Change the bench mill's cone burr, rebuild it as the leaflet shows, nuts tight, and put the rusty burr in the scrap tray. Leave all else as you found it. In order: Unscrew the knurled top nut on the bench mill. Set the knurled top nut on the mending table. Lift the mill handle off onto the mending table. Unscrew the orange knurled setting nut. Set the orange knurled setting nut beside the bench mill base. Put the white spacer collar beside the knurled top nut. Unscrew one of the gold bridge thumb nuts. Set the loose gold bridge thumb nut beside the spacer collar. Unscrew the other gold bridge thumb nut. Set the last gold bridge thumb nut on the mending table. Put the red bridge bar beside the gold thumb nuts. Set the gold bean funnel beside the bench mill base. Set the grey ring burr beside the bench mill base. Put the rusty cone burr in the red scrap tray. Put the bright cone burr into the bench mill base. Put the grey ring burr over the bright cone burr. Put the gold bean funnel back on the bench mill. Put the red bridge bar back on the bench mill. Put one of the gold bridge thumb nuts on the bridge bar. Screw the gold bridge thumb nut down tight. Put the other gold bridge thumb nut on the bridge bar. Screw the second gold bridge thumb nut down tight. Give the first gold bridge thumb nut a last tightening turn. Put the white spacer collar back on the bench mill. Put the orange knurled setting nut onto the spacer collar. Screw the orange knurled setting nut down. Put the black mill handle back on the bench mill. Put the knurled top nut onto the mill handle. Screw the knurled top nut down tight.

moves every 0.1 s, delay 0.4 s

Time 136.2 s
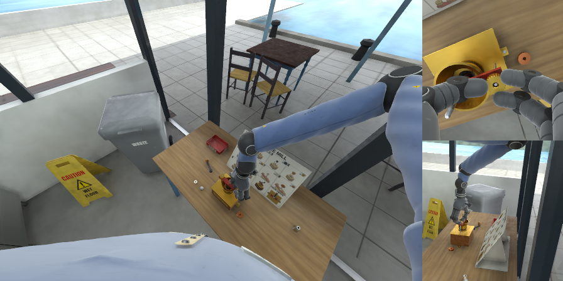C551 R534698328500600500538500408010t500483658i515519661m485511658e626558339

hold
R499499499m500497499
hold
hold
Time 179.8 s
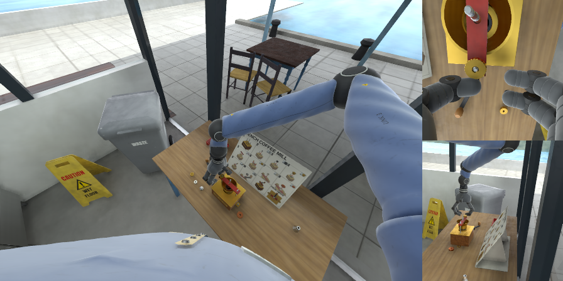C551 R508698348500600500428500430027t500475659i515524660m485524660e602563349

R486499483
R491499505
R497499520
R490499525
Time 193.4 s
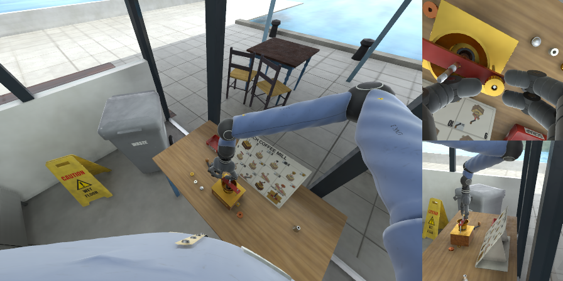C551 R516698348500600500409500542027t500475658i515524660m485524660e614571344

R499499499500499500500
R499499499500498500500i500495500m500495500
Rt500503500i500495500m500495500
R498499500500498500500i500495500m500495500
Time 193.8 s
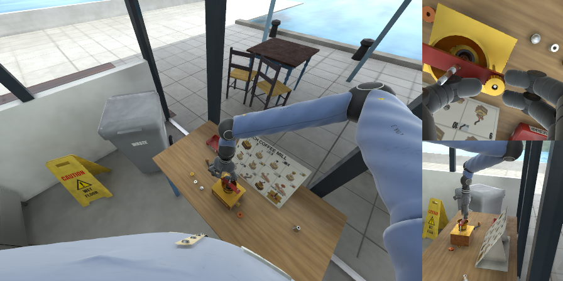C551 R516698348500600500410500544026t500475658i515524660m485524660e614571344

Rt500503500i500501500m500495500
R499499500500499499500t500500499i500499499m500499499
R499499499500499499500t500502498i500497498m500498498
R499499499500489500500t500503498i500495498m500497498
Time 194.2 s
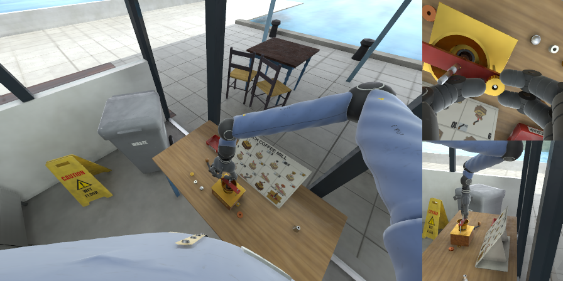C551 R516698348500600500409500542015t500480658i515518660m485517660e615571344

R499499500501470500500
R499498500501456500500t500505498i500495498m500496498e497487503
R499498500500450500500m500497499
R499499499500449500500e495483504
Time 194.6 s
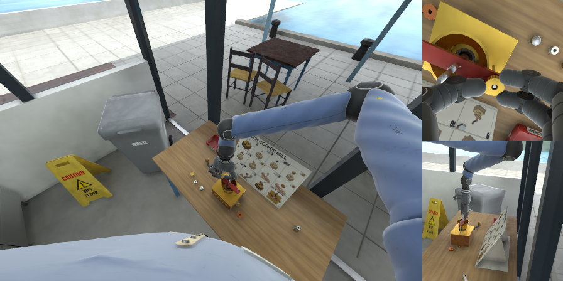C551 R515698348500600500408500539014t500480658i515517660m485516660e614571344

R499499498501449500500t500505498i500491497
R499499497501449500500t500505498i500490496
R499498498501449500500m500498499e494486503
R498499498500449500500
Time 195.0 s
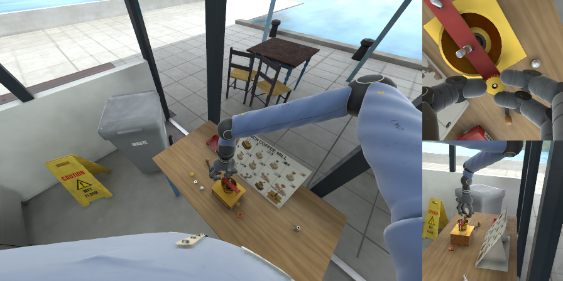C551 R515698348500600500403500478012t500482658i515519661m485512659e612566345

R499499498500448500500i500490495m500499499e493482504
R500499498500448500500
R501498497501451500500t500505497i500489495m500504501
R502496498501467501500e498487501
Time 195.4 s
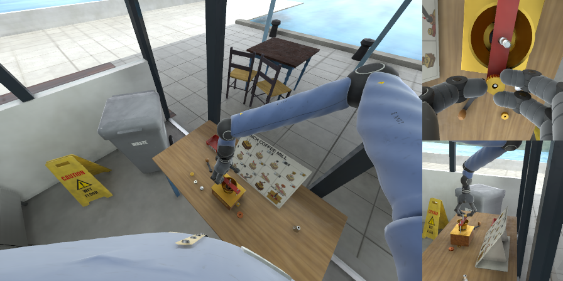C551 R515697349500600500442500418011t500482658i515519661m485511659e609560347

R502494498
R502495499500497500500t500507497i500488494m500500501
hold
hold
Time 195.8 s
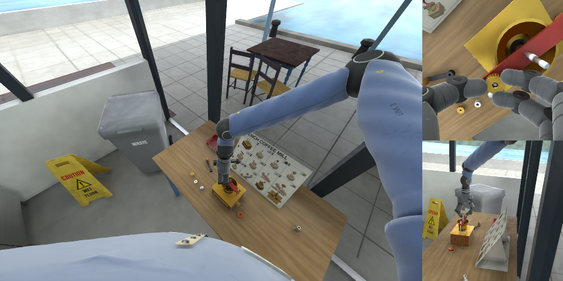C551 R515697348500600500509500400011t500482658i515519661m485511658e605552349

R502499499499521500500
R502501499499542500500
R502502499499552500500e514519495
R502503499499551500500
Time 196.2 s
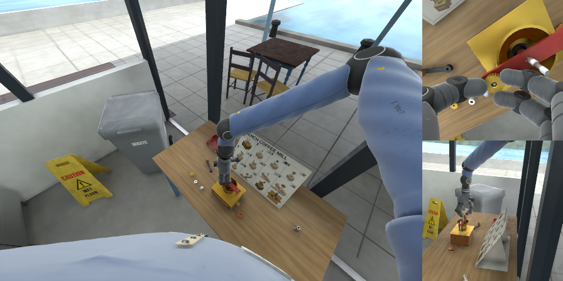C551 R515696348500600500515500401011t500482658i515518662m485512659e604550349

R502502498500536499500
R501502498500516499500
hold
R501502498
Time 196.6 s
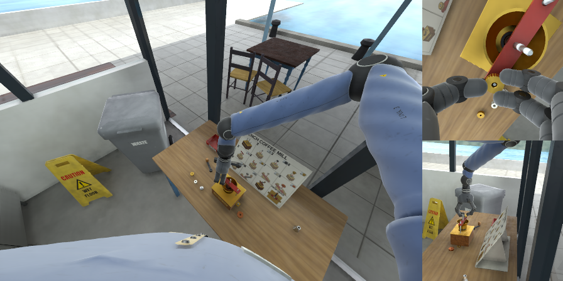C551 R515695349499600500460500408011t500482658i515518661m485512659e608554348

hold
R501502498500484500500
R500502498500464500500
R500501498500452500500e492485504
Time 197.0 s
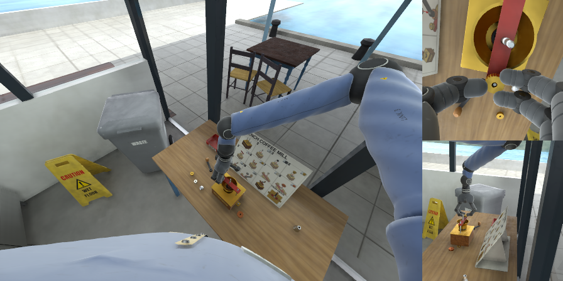C551 R515695349500600501441500419011t500482658i515518661m485512659e609557348

R500501498500449500500
R500499498500461500500
R501497499500482499500i500488493m500500501
R501496499
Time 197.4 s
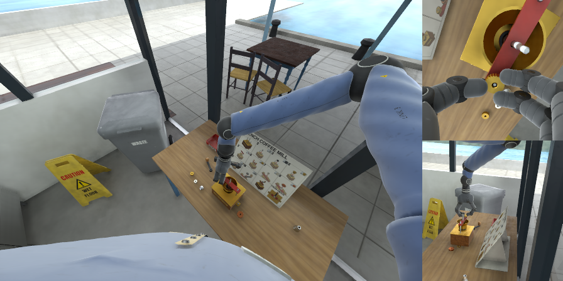C551 R515695349500600500471500404011t500482658i515518661m485512659e608555348

R501497499500500500500
hold
hold
R499499499500500500500
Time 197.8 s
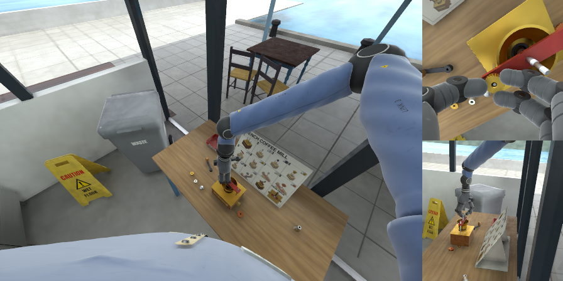C551 R515694348500600500515500401011t500482658i515518661m485512659e605549349

hold
hold
hold
R499499499500500500500
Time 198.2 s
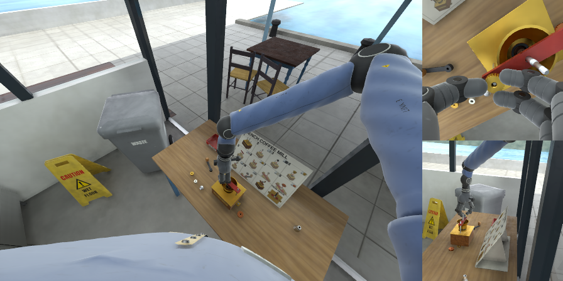C551 R515694348500600500515500401011t500482658i515518661m485512659e605548349

Ri500488493m500501502
hold
hold
R500499499500502499500i500489494m500501501
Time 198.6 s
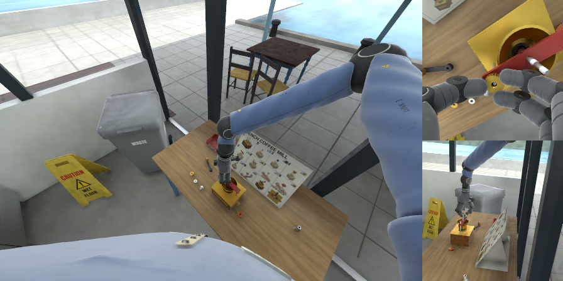C551 R515694348499600500516500401010t500482658i515518661m485512659e605549349

R501499499500503499500t500503498i500495497
Rt500499500i500501500m500501500
R501499499499506500500t500498500i500502500m500502500
R501500499499523500500t500497500i500503500m500504500
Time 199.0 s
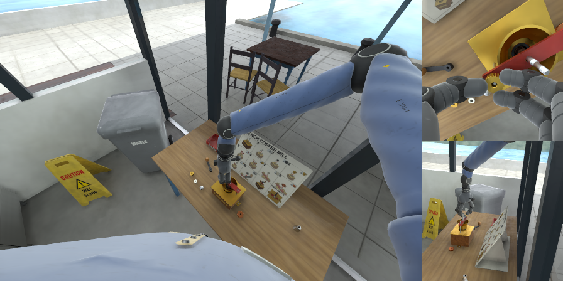C551 R514694348499600500516500401010t500482658i515518661m485512660e605549349

R502501499499541500500t500496500i500503499m500505500e510514497
R501501499500550499500t500495500i500503499m500509500
R500500499500551499500t500498500m500508500
R499501499499551500500
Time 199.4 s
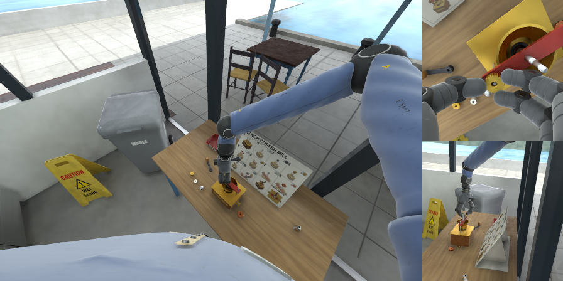C551 R515693348500600500508500400014t500480659i515520661m485513660e605549349

R499500499499551500500m500501500e510517495
R499500498500551500500i500499500
R499500499500551499500
R499501498499551500500m500499500e507517495
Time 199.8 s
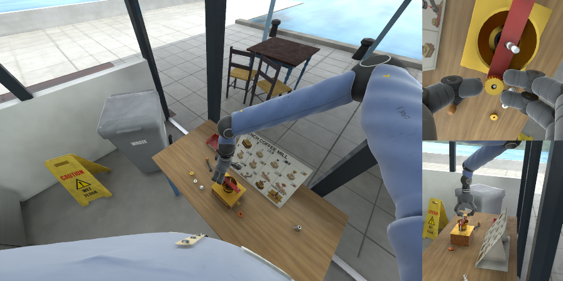C551 R516694348500600500441500419024t500476659i515523660m485522660e609555348

R499500499499551500500
R499500498500550500500
R499501498500540499500
R499500499500521499500e501505499
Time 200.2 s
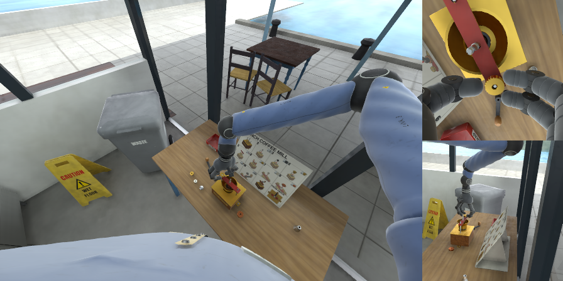C551 R516695348500600500402500480024t500476659i515522660m485523660e612563346

R498499499500506500500
hold
hold
hold
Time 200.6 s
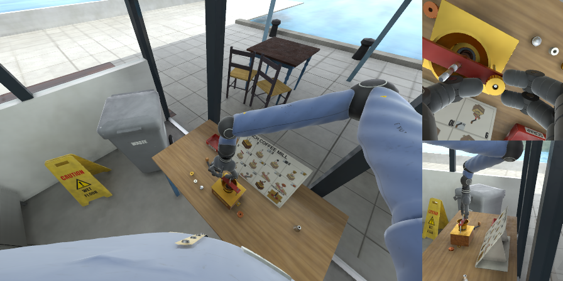C551 R516695348500600500409500542023t500476659i515522660m485522660e614569344

Rt500503500i500496500m500497500
R499499500500499500500t500505500i500495500m500495500
R498499500500498500500i500495500m500495500
Rt500504500i500500499m500495500
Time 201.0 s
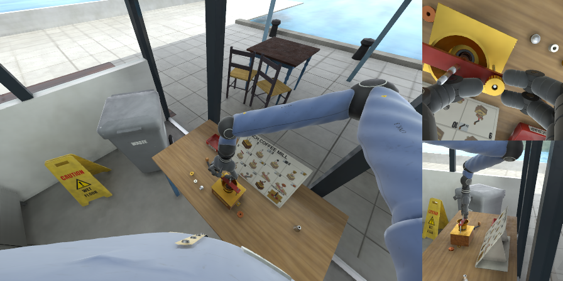C551 R516695348500600500410500543023t500476659i515522660m485522660e615569344

R499499499500499500500t500498500m500495500
R499499499500495500500t500500499i500497499m500499499
R499499499500478499500t500503497i500494498m500498498
R499499500501460499500t500503498i500495499e497489503
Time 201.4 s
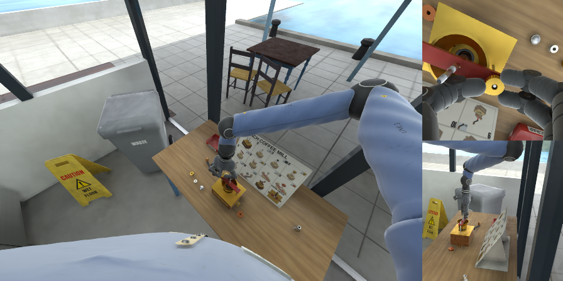C551 R515695348500600500409500542016t500480659i515518661m485518660e615569344

R499499500501451500500
R499499500500450500500t500503499m500498499e497485503
R499499500500449500500t500504498i500496498
R499499500501449500500t500504498i500495498m500497499e493483504
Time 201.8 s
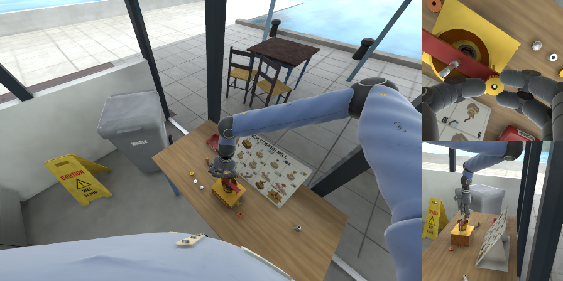C551 R515695348500600500402500522014t500480658i515517660m485515659e614568344

R499499500501449500500t500505498i500495497m500496498
R498499499501449500500i500494497
R498498500500449500500t500506498i500494497m500495498e494483504
R498498499500449500500
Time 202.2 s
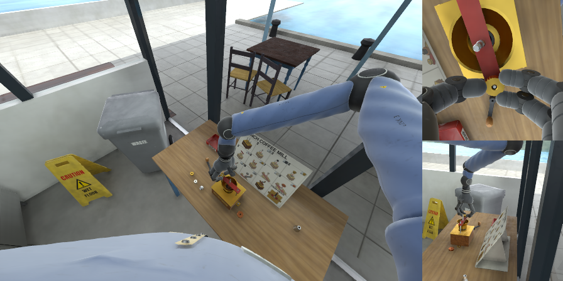C551 R516696348500600500413500450013t500481657i515517660m485515659e611562346

R498498500501449500500i500494498
R499497499501461500500e494487502
R499495499500480500500
R499494499
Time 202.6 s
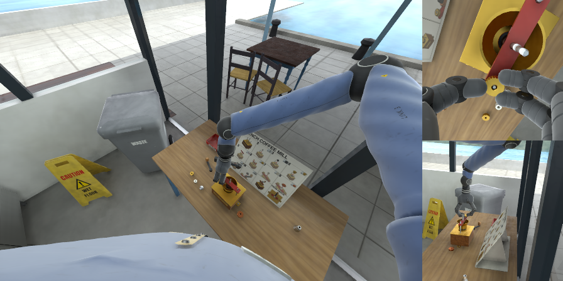C551 R515695348500600500470500405012t500482658i515516659m485515659e608555348

hold
hold
hold
R499493500
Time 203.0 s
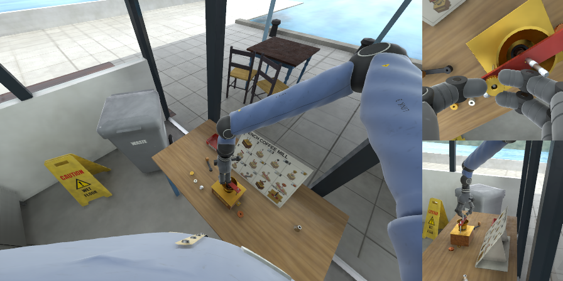C551 R515693348500600500515500401012t500482658i515516660m485515659e605548349

R499485500
R499474500
R496469500500502500500e503477497
R484473508500510500500e492484502
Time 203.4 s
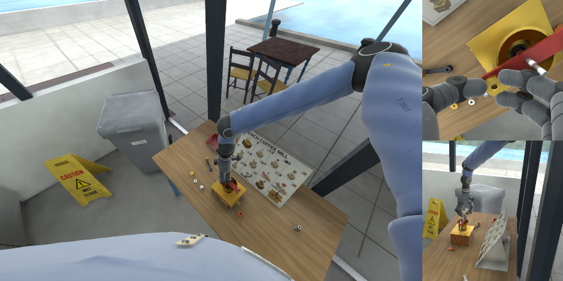C551 R515693348500600500515500401012t500482658i515516660m485515659e605548349

R470485518499520500500i500493496m500496499e478496508
R456501526499524500500e466513513
R450515530500523500500
R448521531500520500500
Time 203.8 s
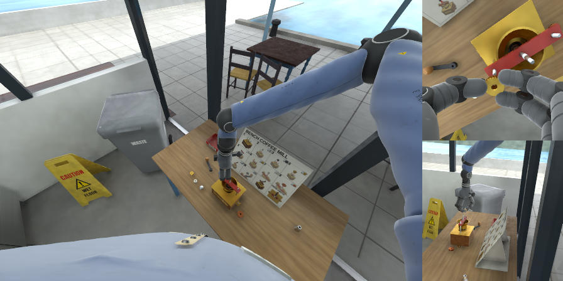C551 R514682349500600500512500401012t500482658i515516660m485515659e606541348

R450524531500518500500
R451527529501517500500e453532509
R452529529501517500500e451532507
R452531529501517500500
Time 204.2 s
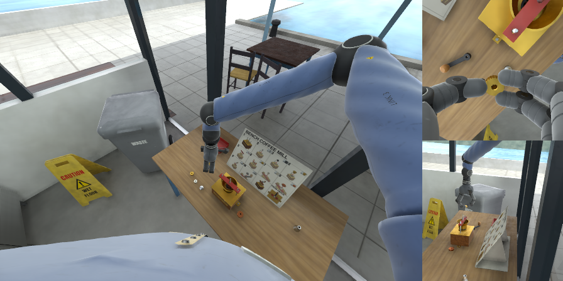C551 R497685360500600499479499402011t500482658i515516659m485515660e593545353

R453534528501517500500
R455535527502517500500
R457538526502517500500
R462540523502515500500
